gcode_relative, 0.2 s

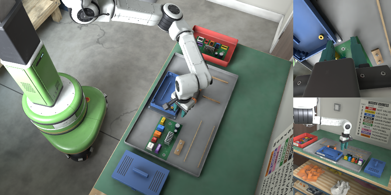R 774 -149 74, 0 1 -100, 84 -54 0, 36. Base. Camera 770 -750 1187, -13 49 -86, 97 24 -1

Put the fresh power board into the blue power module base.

G91 G1 X-9.4 Y-49.0 Z0.5 A0.2 B-0.2 C8.1 S35.6
